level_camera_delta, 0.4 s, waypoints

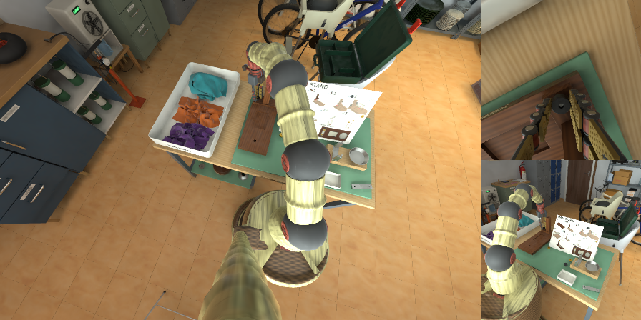R 106 795 730, 13 99 -4, 64 -6 77, 29. Base. Camera 1678, 0 93 36, 100 0 0

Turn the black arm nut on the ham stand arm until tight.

R490500501500497500471 B500500499
